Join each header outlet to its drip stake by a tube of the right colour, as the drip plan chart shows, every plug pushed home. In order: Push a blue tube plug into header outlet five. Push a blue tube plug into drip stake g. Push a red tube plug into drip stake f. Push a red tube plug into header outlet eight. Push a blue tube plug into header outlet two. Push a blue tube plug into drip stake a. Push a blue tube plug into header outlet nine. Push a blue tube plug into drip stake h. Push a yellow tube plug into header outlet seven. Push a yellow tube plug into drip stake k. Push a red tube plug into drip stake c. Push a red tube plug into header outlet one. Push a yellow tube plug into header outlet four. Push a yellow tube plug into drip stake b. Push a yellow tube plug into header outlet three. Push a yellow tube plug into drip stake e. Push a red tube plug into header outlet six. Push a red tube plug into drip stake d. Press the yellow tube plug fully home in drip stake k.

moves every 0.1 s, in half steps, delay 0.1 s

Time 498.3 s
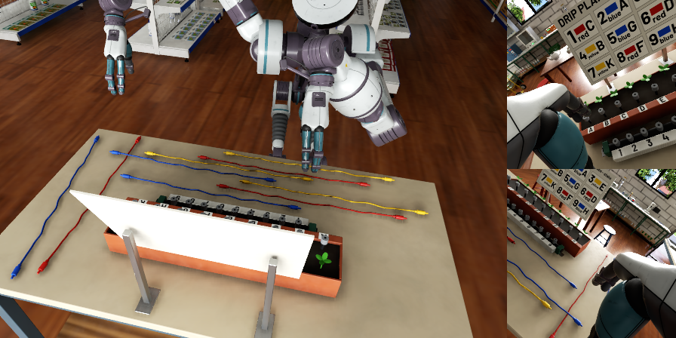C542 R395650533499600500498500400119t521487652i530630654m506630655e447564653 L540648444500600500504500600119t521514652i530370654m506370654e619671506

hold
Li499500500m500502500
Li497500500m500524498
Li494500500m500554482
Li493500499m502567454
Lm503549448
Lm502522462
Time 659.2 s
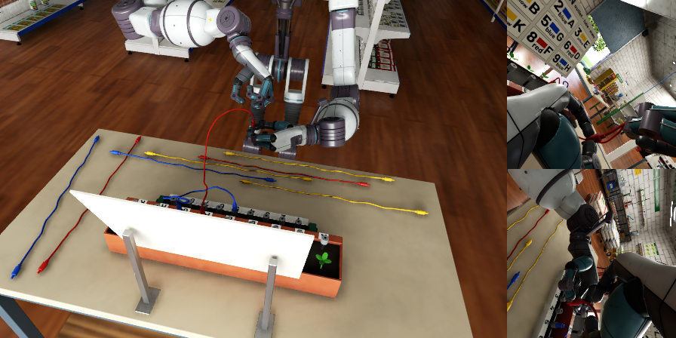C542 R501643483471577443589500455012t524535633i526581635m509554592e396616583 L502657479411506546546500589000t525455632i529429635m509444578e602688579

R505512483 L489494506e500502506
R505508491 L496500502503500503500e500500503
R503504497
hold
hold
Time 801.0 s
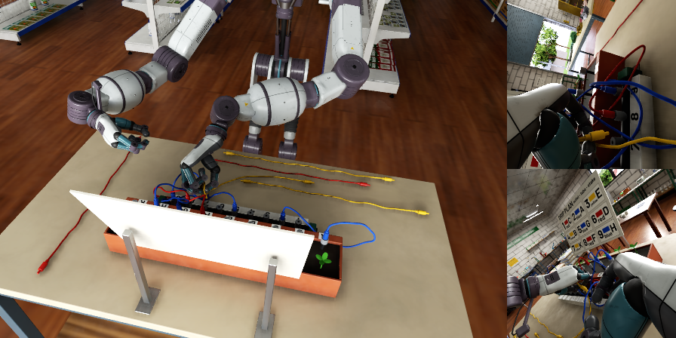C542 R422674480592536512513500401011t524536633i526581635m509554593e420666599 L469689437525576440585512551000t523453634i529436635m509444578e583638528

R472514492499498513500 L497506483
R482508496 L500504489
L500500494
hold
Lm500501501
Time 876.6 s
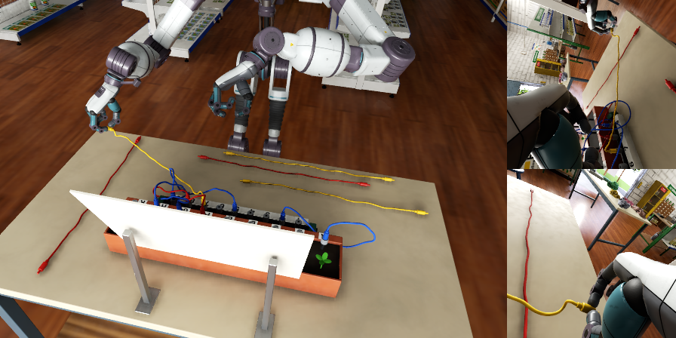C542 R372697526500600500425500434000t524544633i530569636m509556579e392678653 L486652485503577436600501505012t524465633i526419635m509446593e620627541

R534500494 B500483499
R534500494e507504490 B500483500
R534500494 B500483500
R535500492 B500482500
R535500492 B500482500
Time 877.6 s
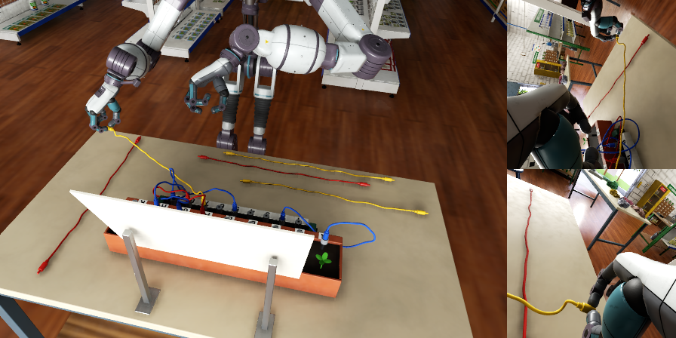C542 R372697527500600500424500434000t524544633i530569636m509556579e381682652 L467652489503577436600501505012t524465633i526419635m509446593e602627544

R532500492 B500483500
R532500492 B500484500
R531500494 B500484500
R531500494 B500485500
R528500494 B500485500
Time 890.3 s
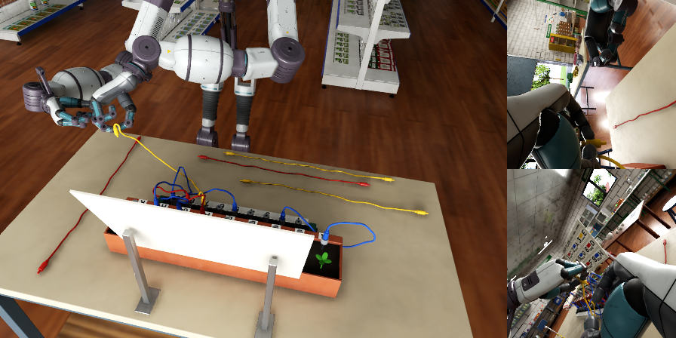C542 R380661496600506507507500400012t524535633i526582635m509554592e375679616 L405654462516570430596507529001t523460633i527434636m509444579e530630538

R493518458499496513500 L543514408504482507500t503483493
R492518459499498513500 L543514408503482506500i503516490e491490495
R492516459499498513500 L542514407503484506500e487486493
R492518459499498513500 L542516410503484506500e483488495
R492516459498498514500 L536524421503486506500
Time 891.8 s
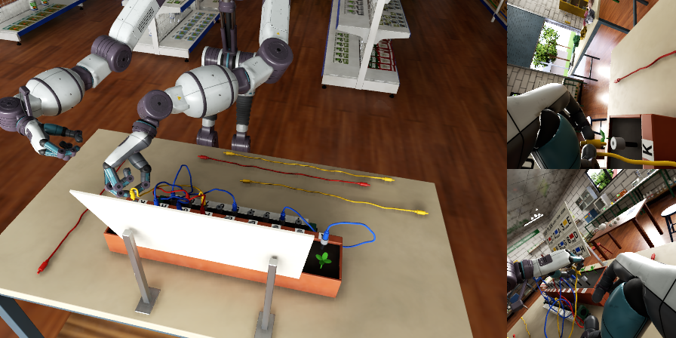C542 R375674471594532514515500401012t524535633i526582635m509554592e367653590 L423674420525576440585512552000t522459634i527434636m509444578e520630538

hold
L497504503496500496500
L496508504488500492500
L493512507484500490500t503490496m500500501
L493510507484500490500t503491497
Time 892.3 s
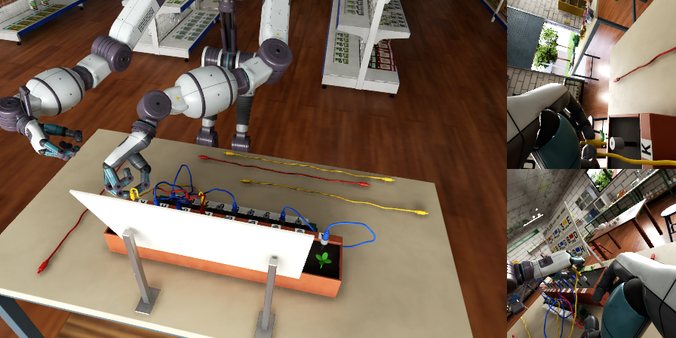C542 R375674471594532514514500401012t524535633i526582635m509554592e367653590 L423675421528573437585512551001t522460634i528434636m509444578e519632539

L497508506
L500508503
L501508499
L500510500
L500508500
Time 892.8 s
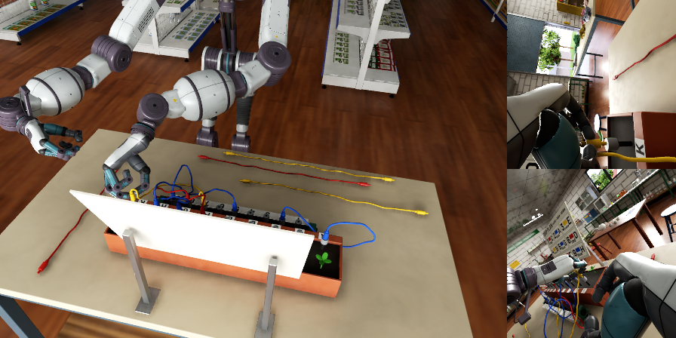C542 R375674471594532514514500401012t524535633i526582635m509554592e367653590 L422677422530567433586512550001t523460634i528434636m509444579e519634540

L500508500t502490496
Lt503489495i502511493
Lt503487495i502512493
Lt504486494i502514492
Lt504484493i500515491
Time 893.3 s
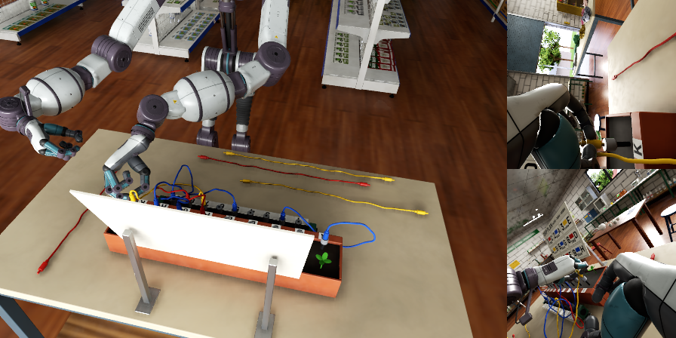C542 R375674471594532514514500401012t524535633i526582635m509554592e367653590 L422678422530567432586512550000t522459634i531434637m509444579e518635540

L501504501499500501500t504483492i500516489
L503502500492500509500
L506504503488500516500t504484493i503515490
L506506503490500513500t505483492i504517489
L503512500
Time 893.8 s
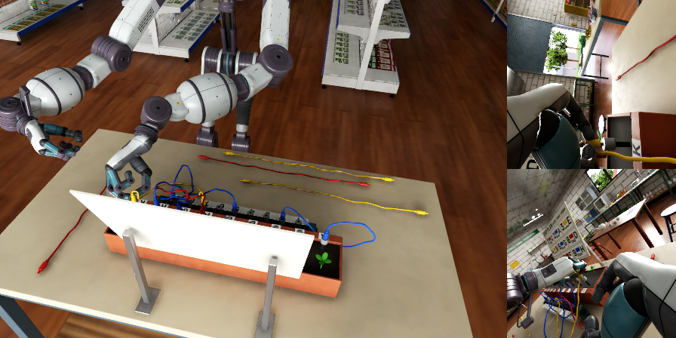C542 R375674471594532514514500401012t524535633i526582635m509554592e367653590 L423678422527566429585519550000t522459634i528434637m509444579e522638542

L500516497
L500518497e499498499
L501522496e499500499
L503524494
L501526496
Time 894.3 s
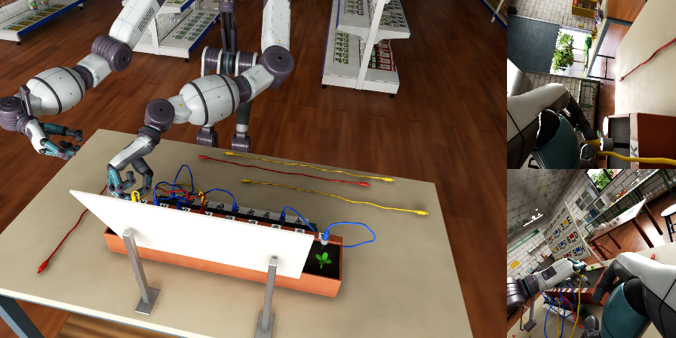C542 R375673471594532514514500401012t524535633i526582635m509554592e367653590 L423679422525565428584522549000t521459633i527434637m509444579e522639542

L501522496
L501520496
L501514496
L503508497
L503504497
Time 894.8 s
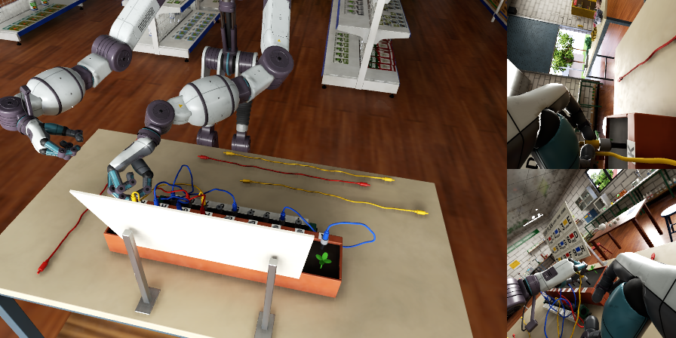C542 R375674471594532514514500401012t524535633i526582635m509554592e367653590 L422680422525565428584522549000t520459633i527434637m509444579e522639542

L503500497
L501498499
hold
hold
L501500499
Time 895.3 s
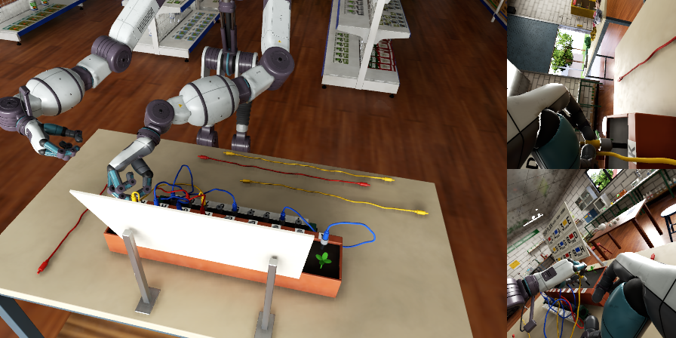C542 R374674471594532514514500401012t524535633i526582635m509554592e367653590 L422680422525565428584522549000t521459634i527434637m509444579e522639542

hold
R500500503501502501500i500497500 Lt504484492i503516489
R499496510500502506500t500498500i500499500 Lt504490495i502507493m500501504
R498490520502504513500t500504498i501494498m500500499 Lt502500498i499493497m500502509
R498480534502506521500t500501500i500499500m500500501 Lt502505500i498485499m500499510
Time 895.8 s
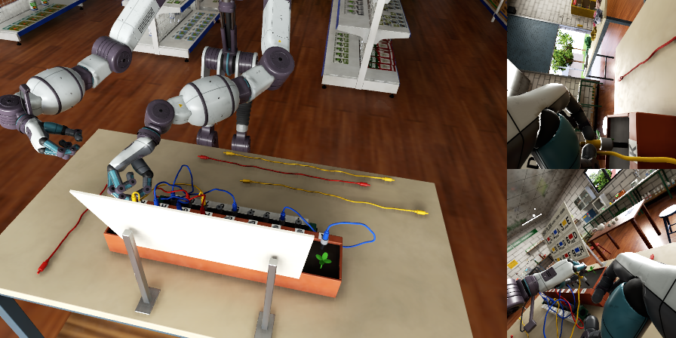C542 R374673471593534513514500401012t524535633i526580635m509554592e367655591 L423680422525565428584522549000t522459634i528434637m509444579e522639542

R498472548502508527500t500502499i500497499m499500500 L499500501t502507501i498485500m500501510
R496466557502508532500t500500501i500502501m500500501 L497500506t501507502
R496468557504510534500 L496496510t501505501i499497500
R497478555504510534500 L496486516t501504501
R499494557502508532500 L495476523i500501500
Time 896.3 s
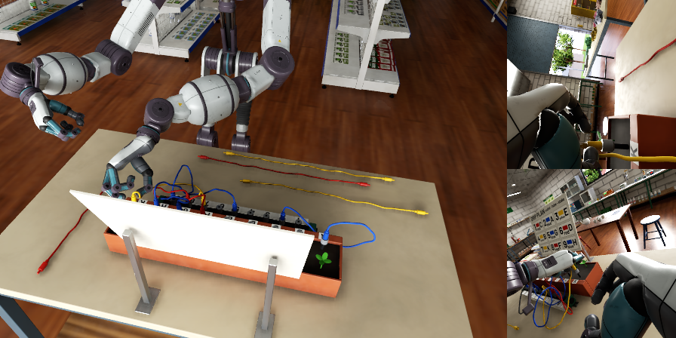C542 R373666483582557507505505400009t524537633i526579635m509554593e360665609 L422679423525565428584522549013t524465634i526418635m509446592e523639542

R499508557502508532500 L492462531t500499500
R499522557502508535500 L493450543503502500500
R496530557502510535500 L500448558503504500500t500497499
R497532555504510534500 L515454572503506497500e559492499
R501534557504508534500 L528472587504510496500e576494504
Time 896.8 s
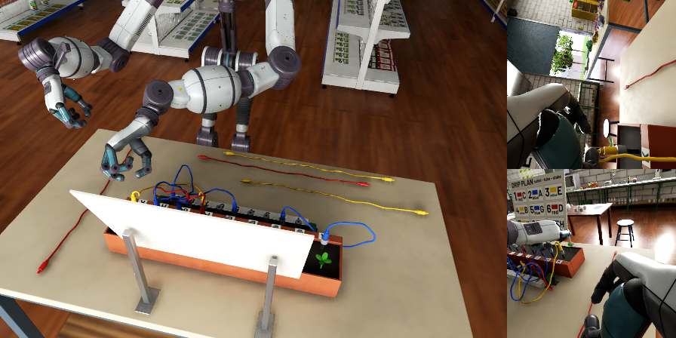C542 R371670498559581501493506400009t524537633i526579635m509554593e352671627 L421668433524565428585522548013t525466634i526419635m509446593e530639542

R500532555502508535500 L542480592507512496500
R500532555504510537500 L552488591508512494500
R500534555505510535500 L561488581508512494500
R498534554505510535500 L575488563508514494500
R498536554504510534500 L589488549508514494500e609466519
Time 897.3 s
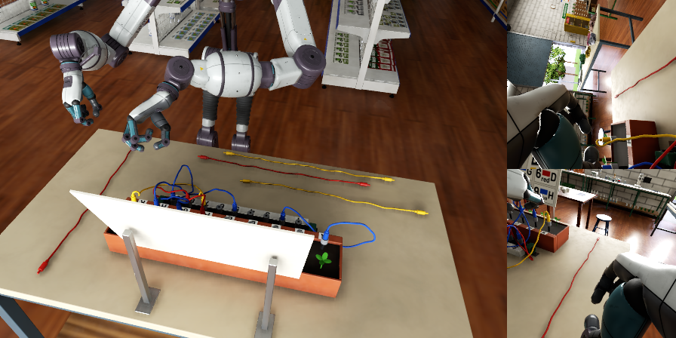C542 R369679513530595499482504402009t524537633i526579635m509554593e347673643 L432662456519567428591516539012t525465633i526419635m509446593e552638545

R500534552504508534500 L601486539508514494500
R501530545504506531500 L606486534508514494500
R502522532503506523500 L607486533510516496500
R500514520502504513500 L605484531510516496500
R500506508 L605484531508516494500
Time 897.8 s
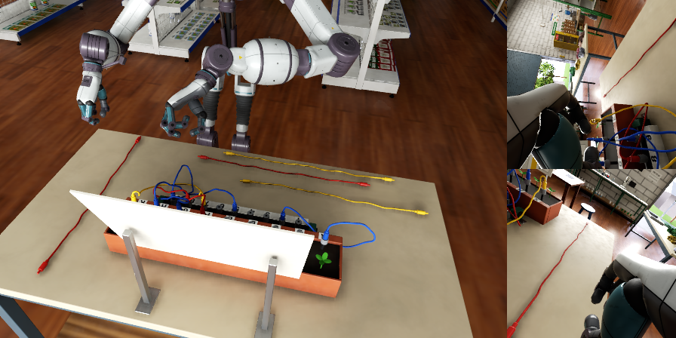C542 R368687526503600499473500404009t524537633i526579635m509554593e345674655 L457658468512570430596510527012t525465633i526419635m509446593e582628553

R499502501500500503500 L604484533510514493500e600434548
R499500499501500501500 L605484531511514494500e596430553
R500500500 L605484531510514496500e589434557
L600486531508514494500
L587486528507514496500
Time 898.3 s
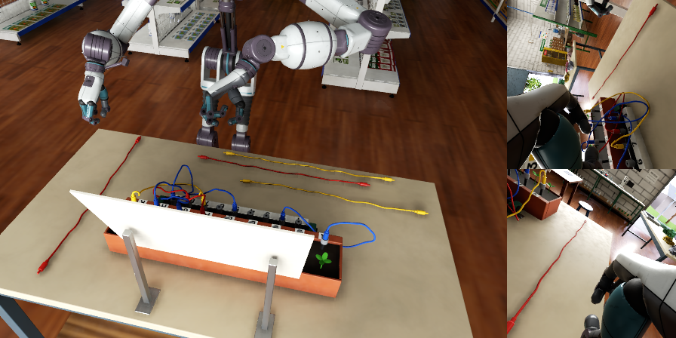C542 R367688527500600500473500404009t524537633i526579635m509554593e345674655 L485654477507574433599503513012t525465633i526419635m509446593e608612567

L564488517506510497500
L540496510506506497500
L518500504504502498500
hold
hold
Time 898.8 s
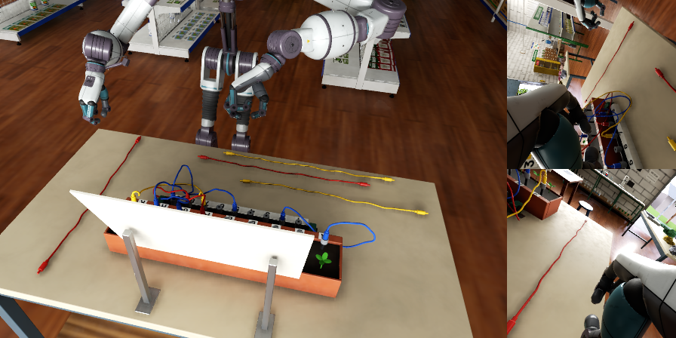C542 R367688527500600500473500404009t524537633i526579635m509554593e345674655 L499652482504577436600500505012t525465633i526419635m509446593e619604577

hold
hold
hold
B500501500
B500504500
B500508500
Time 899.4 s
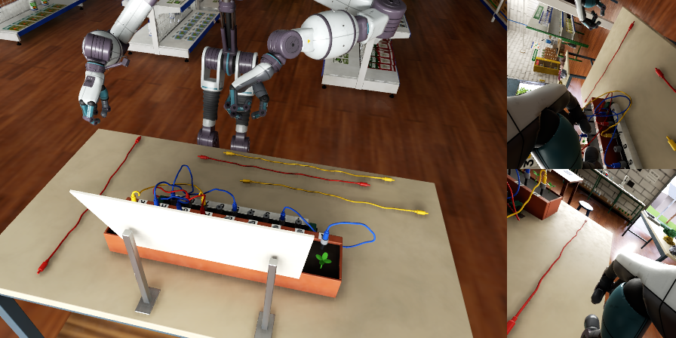C542 R368688527500600500473500404009t524537633i526579635m509554593e345674655 L499652482504577436600500506012t525465633i526419635m509446593e619604576

B500512500
B500516500
B500519500
B500522500
B500525500
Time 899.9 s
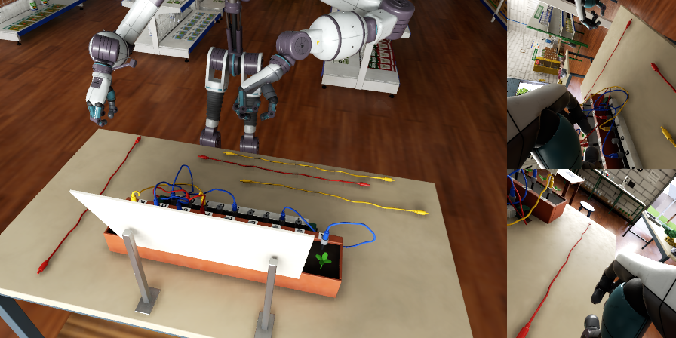C542 R375688525500600500473500404009t524537633i526579635m509554593e351674654 L507652480504577436600500506012t525465633i526419635m509446593e625604575

B500528500
B500531500
B499533500
B499535500
B500537500
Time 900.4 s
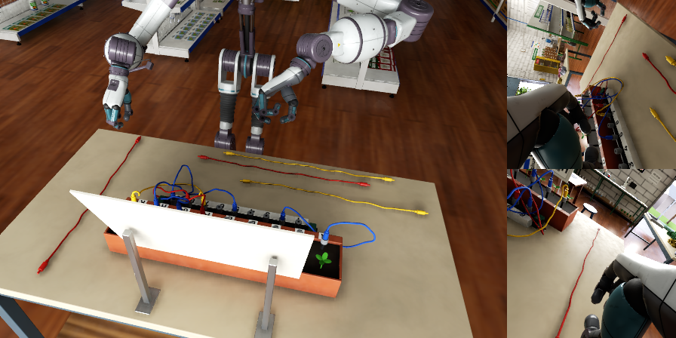C542 R391688522500600500473500404009t524537633i526579635m509554593e367674651 L523652477504577436600500506012t525465633i526419635m509446593e641604572

B500538500
B500538500
B500539500
B500539500
B499539500
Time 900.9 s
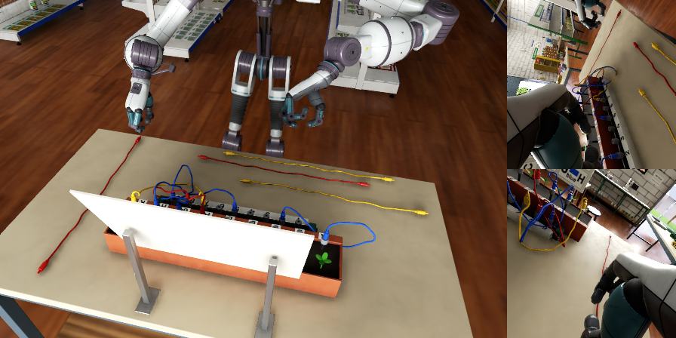C542 R411688517500600500473500404009t524537633i526579635m509554593e386674646 L543652473504577436600500506012t525465633i526419635m509446593e661604568

B499538500
B500537500
B500536501
B500534501
B500532500
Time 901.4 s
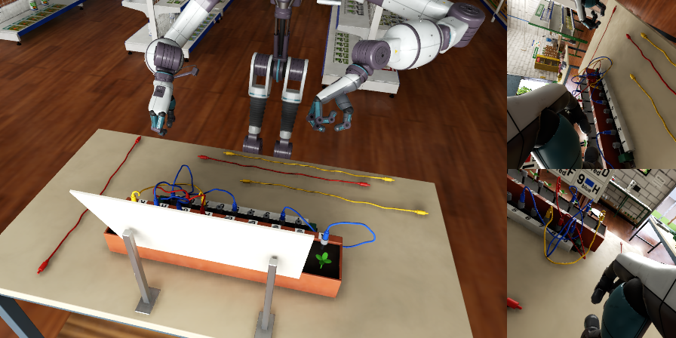C542 R431688513500600500473500404009t524537633i526579635m509554593e406674642 L563652469504577436600500506012t525465633i526419635m509446593e680604564

B500530499
B500527500
B500524500
B500521500
B500518500
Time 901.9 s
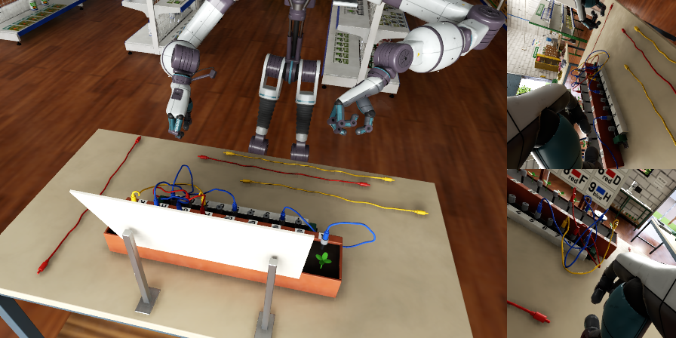C542 R446687510500600500473500404009t524537633i526579635m509554593e421674639 L578652466504577436600500506012t525465633i526419635m509446593e696604560

B500514500
B500510500
B500507500
hold
hold
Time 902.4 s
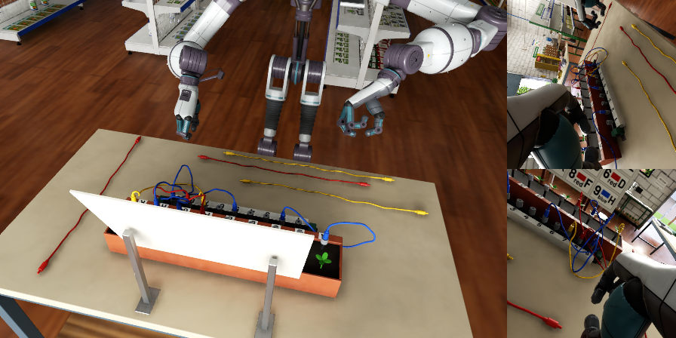C542 R452688509500600500473500404009t524537633i526579635m509554593e428674637 L583652464504577436600500506012t525465633i526419635m509446593e702604559

hold
R500514500 L489500503
R501530501 L478500506
R504552501 L461500509
R501564501 L445498514
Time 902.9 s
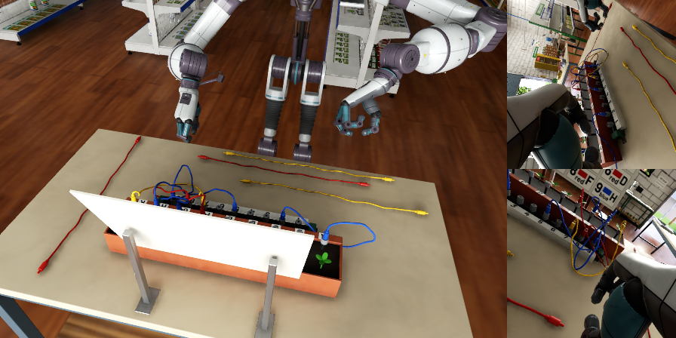C542 R452692509500600500473500404009t524537633i526579635m509554593e429675638 L580652465504577436600500506012t525465633i526419635m509446593e701604558

R501558501 L435500516
R501540501 L438500516
R500520500 L452500512
L470500508
L487500505499500501500
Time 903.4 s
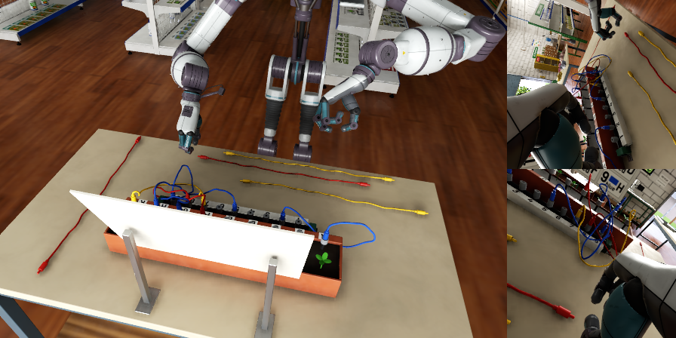C542 R452703509500600500473500404009t524537633i526579635m509554593e432678642 L565652469504577436600500506012t525465633i526419635m509446593e693610550

hold
R501500501
hold
R500502500
R507508498
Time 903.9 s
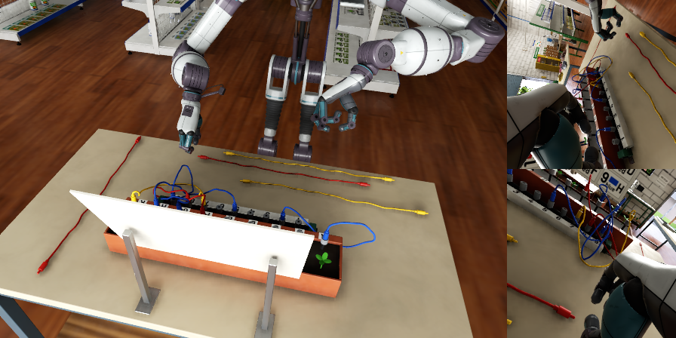C542 R452703509500600500473500404009t524537633i526579635m509554593e432678643 L565651469504577436600500506012t525465633i526419635m509446593e692610549

R516518498500502500500
R525528497500504500500 L500500500
R530534495500504500500
R524532495500504500500
R514528497
